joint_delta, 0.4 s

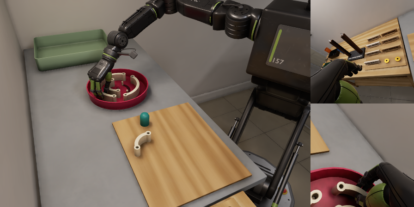R joints 68 100 -90 90 106 -27 -15, 395 -596 36, 10 1 -100, 99 -6 9, 6, tips 15 36 124, 24 57 126, 6 57 125, -10 43 56, -22 42 51. L joints 117 49 -83 127 84 -93 77, 400 148 280, 0 1 -100, -100 0 0, 96, tips 15 12 123, 21 -106 124, 4 -106 125, -13 -107 122, -28 -104 102. Torso joints 353. Base. Camera 935 17 610, -66 -44 -62, -57 82 2

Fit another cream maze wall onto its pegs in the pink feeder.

R500503495502510508490499t500499500i500501501m500501500r500500500l500500500 L500499500500500500501500 B500500500
